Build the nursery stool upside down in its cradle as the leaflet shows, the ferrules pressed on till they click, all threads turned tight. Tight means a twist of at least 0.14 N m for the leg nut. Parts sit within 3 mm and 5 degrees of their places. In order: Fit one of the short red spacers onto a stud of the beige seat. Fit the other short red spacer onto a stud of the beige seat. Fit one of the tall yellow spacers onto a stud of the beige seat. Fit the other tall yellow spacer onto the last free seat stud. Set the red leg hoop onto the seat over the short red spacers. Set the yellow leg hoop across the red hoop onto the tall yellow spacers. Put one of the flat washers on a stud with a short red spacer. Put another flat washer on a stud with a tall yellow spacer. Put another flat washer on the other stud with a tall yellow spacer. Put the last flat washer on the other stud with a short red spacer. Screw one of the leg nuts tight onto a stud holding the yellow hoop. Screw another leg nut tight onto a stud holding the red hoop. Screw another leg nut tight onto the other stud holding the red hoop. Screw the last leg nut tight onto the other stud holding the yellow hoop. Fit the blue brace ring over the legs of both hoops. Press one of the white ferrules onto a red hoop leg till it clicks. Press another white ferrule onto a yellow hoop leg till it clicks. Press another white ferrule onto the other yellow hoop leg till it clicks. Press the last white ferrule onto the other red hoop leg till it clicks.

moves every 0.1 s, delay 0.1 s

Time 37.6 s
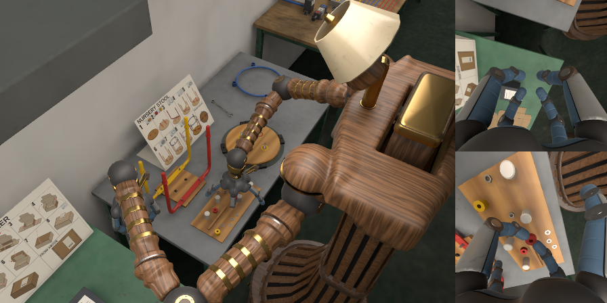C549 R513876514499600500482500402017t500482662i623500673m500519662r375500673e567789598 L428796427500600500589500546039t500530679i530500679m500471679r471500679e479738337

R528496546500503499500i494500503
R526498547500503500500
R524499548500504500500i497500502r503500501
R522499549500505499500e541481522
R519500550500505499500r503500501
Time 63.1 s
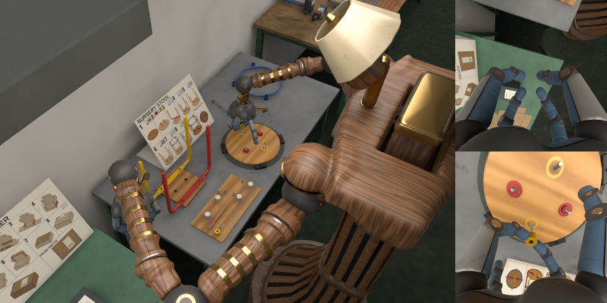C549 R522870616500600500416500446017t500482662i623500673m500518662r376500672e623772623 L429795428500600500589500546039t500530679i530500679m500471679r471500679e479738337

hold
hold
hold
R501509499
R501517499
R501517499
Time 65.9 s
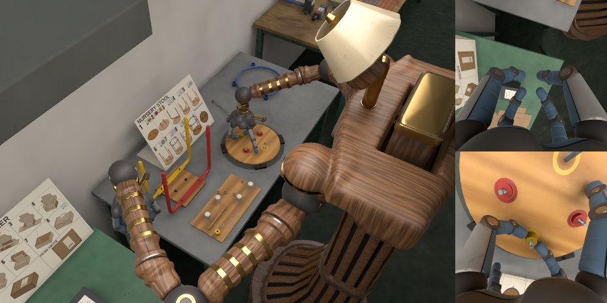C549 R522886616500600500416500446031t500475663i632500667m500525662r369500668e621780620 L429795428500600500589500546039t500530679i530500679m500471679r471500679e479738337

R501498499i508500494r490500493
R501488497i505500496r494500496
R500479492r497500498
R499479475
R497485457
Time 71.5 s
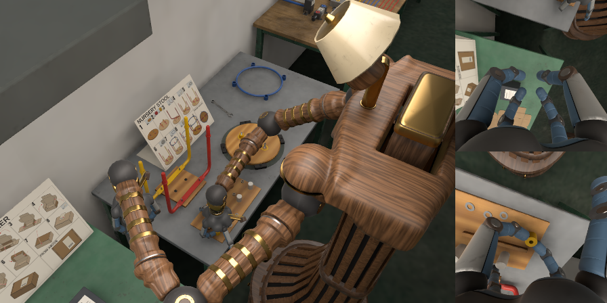C549 R493888475500600500416500446017t500482661i636500665m499518661r364500666e550807561 L429795427500600500589500546039t500530679i530500679m500471679r471500679e479738337

R509484516i492500505r508500505e505494517
R515484528i492500505r508500505e512494527
R520486538i492500505r508500505e521496534
R523488544i491500505r509500505e527496537
R524489546e529495537
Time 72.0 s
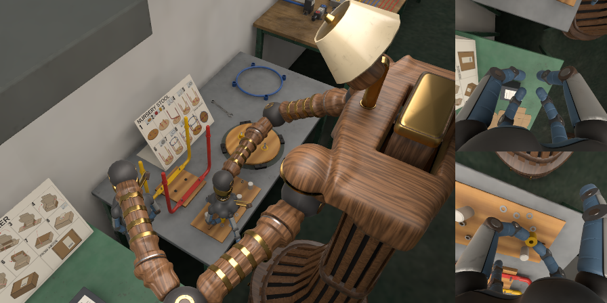C549 R500880488499600500416499446017t500482661i623500674m499519661r377500674e556805573 L429795428500600500589500546039t500530679i530500679m500471679r471500679e479738337

R524491546i494500503m501489493e530493536
R524492545r503500501e531491534
R524492546e533490533
R524493546e534488532
R524494546e535487530
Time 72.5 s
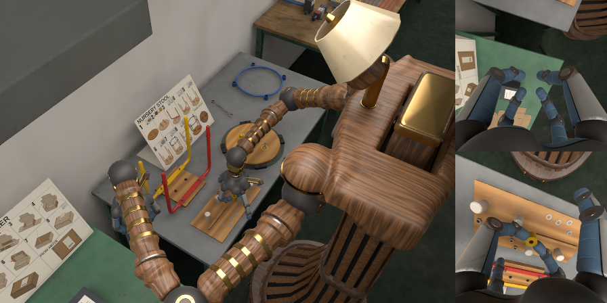C549 R512875514499600499416499446017t500482661i616500677m499519661r384500677e575801594 L429796427500600500589500546039t500530679i530500679m500471679r471500679e479738337

R523495547e536485528
R523496547e537484527
R523496547e538483525
R522496547e539482522
R523496546e539480520
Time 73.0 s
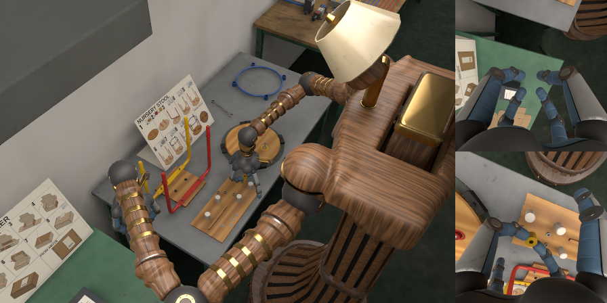C549 R525873540500600500416499446017t500482661i616500677m499519661r384500677e598793610 L429795427500600500589500546039t500530679i530500679m500471679r471500679e479738337

R523496546
R522495547
R522494547
R523495546
R523495546
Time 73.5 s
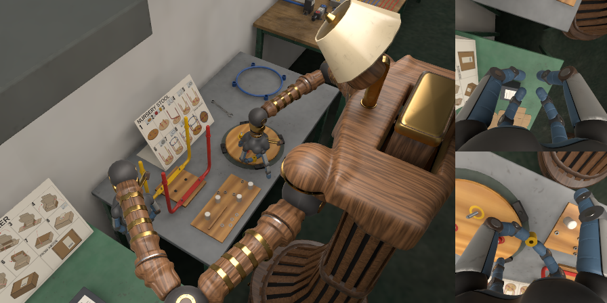C549 R537870566500600500416500446017t500482661i616500677m499519661r384500677e621782619 L429795427500600500589500546039t500530679i530500679m500471679r471500679e479738337

R523494547
R522494546e533478505
R522496545e530478504
R519500538
R514504528m502489494r501500500
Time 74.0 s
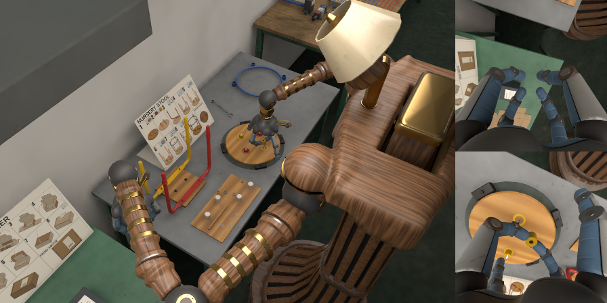C549 R549868591500600500416500446017t500482661i616500677m499519661r384500677e642770623 L429795428500600500589500546039t500530679i530500679m500471679r471500679e479738337

R509505516
R504503507
R501500501
hold
hold
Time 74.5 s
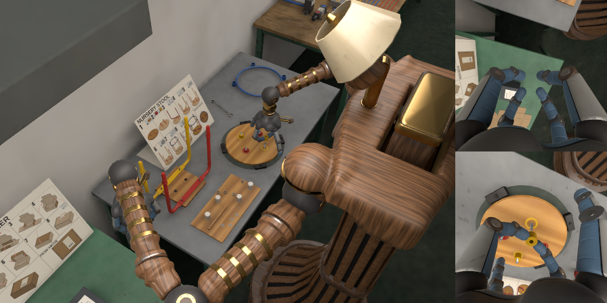C549 R551870597500600500416500446017t500482662i616500677m500518662r385500677e648768622 L429795428500600500589500546039t500530679i530500679m500471679r471500679e479738337

hold
Ri503500498m501489492r496500497
Rr494500497
Rr493500497
Ri503500498r493500496
Ri504500498r495500497
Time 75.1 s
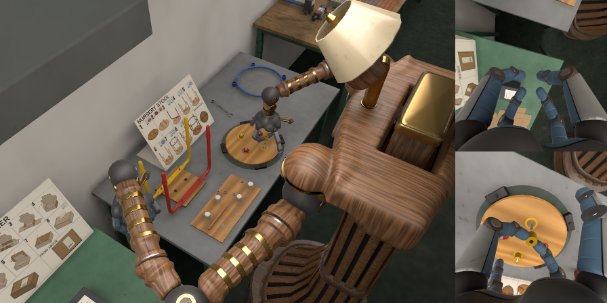C549 R551870597500600500416500446017t500482662i619500675m500518662r379500674e648768622 L429795428500600500589500546039t500530679i530500679m500471679r471500679e479738337

Ri504500497r496500497
Ri504500497r495500497
Ri504500497r495500496
hold
hold
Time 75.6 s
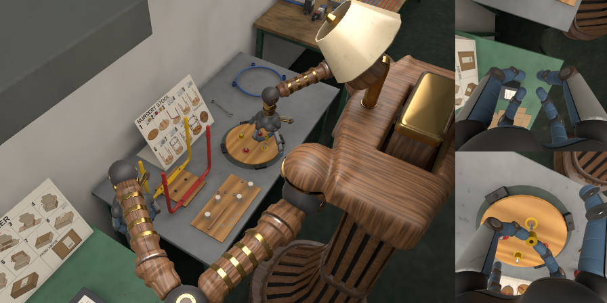C549 R551870597500600500416500446017t500482662i624500672m500518662r372500669e648768622 L429795428500600500589500546039t500530679i530500679m500471679r471500679e479738337

R501509500
R501518500
R501517499
R501512499
R501509500
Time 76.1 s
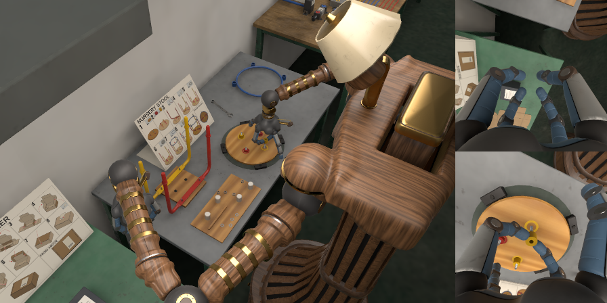C549 R551876597501600500416500446017t500482662i626500671m500518662r370500667e647771621 L429795428500600500589500546039t500530679i530500679m500471679r471500679e479738337

R501509500
R501509500
R501509500
R501509500
R501509499
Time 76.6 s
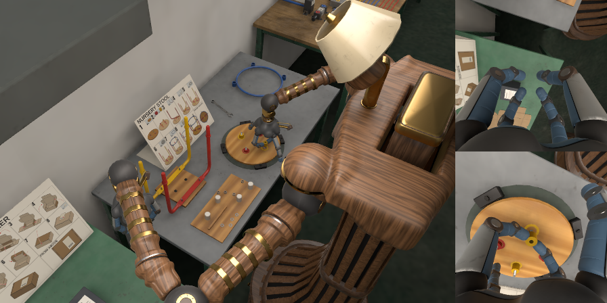C549 R551881597500600500416500446017t500482662i626500671m500518662r370500667e646774620 L429795428500600500589500546039t500530679i530500679m500471679r471500679e479738337

R501509500
R501508500
hold
R501501500
R501500500
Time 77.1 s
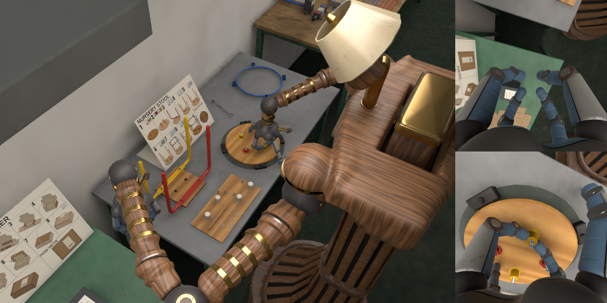C549 R551885597500600500416500446017t500482662i626500671m500518662r370500667e646777619 L429795428500600500589500546039t500530679i530500679m500471679r471500679e479738337

hold
Rt500505496i505500497m501492494r494500496
Rt500502499i502500499m500497498r498500499
Rt500499500i499500501m500501500r501500501
Rt500499500m500501500
Rt500498500i498500501m500501500
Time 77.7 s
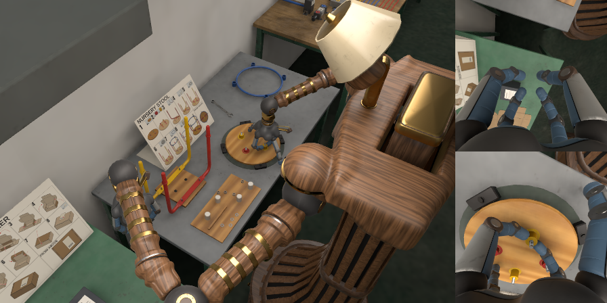C549 R551886597500600500416500446019t500481662i628500670m500520662r368500666e646777619 L429795428500600500589500546039t500530679i530500679m500471679r471500679e479738337

Rt500498500m500502500
Rt500494500i506500496m500506500r495500497
Rt500494500i510500494m500507500r493500496
Ri515500491r489500493
Ri511500493r494500496
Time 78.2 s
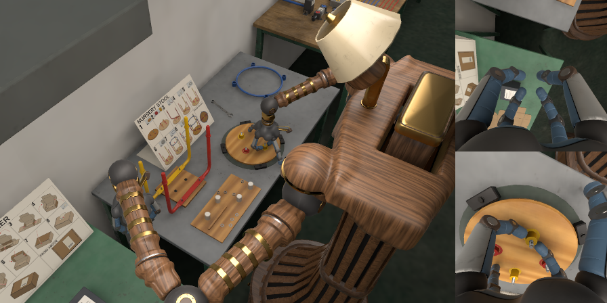C549 R551886597500600500416500446031t500475662i631500668m500525662r366500665e646777619 L429795428500600500589500546039t500530679i530500679m500471679r471500679e479738337

R501498500i507500495r495500497
R501490500i505500496r496500498
R501480500r496500497
R501470499i503500498r497500498e501483506
R501465500t500499500e501479507
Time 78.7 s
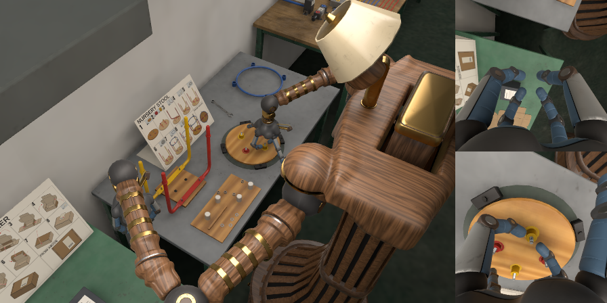C549 R551881597500600500416500446035t500473662i644500659m500528663r356500659e647774620 L429795428500600500589500546039t500530679i530500679m500471679r471500679e479738337

R501468500e501482506
R500476500
R500487500
hold
R501500499
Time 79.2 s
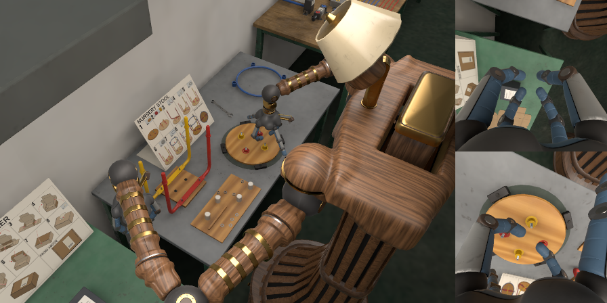C549 R551867597500600500416500446036t500472662i646500658m500528663r354500657e648766623 L429795428500600500589500546039t500530679i530500679m500471679r471500679e479738337

hold
hold
hold
B499497500
B496486500
B492472500
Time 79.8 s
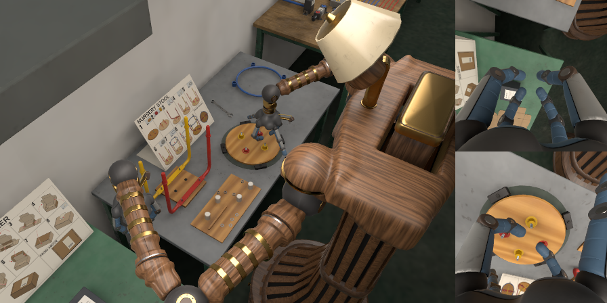C549 R552867597501600500416501446036t500472662i646500658m500528663r354500657e648766623 L429796428500600500589500546039t500530679i530500679m500471679r471500679e479738337

B488460501
B486451500
B484446500
B484446500
B485450500
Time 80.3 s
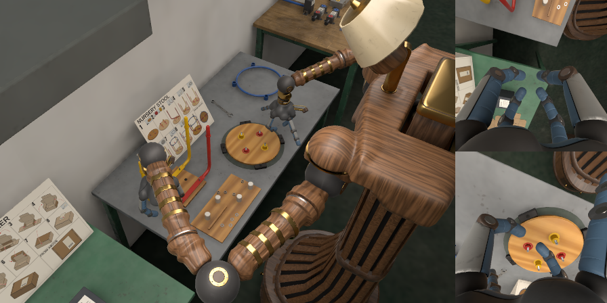C549 R572867615500600500416500446036t500472662i646500658m500528663r354500657e666766638 L450795446500600500589500546039t500530679i530500679m500471679r471500679e497738353

B488459500
B492470500
B496484500
hold
hold
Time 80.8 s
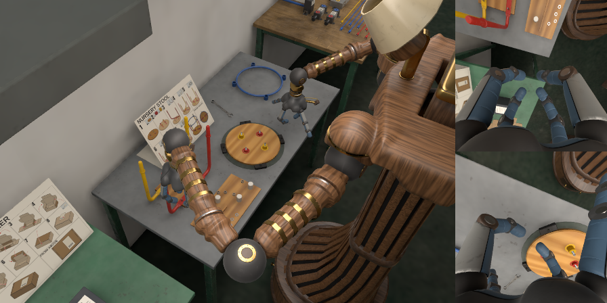C549 R585867627500600499416500446036t500472662i646500658m500528663r354500657e681766652 L463795458500600499589501546039t500530679i530500679m500471679r471500679e513738366

hold
hold
hold
hold
hold
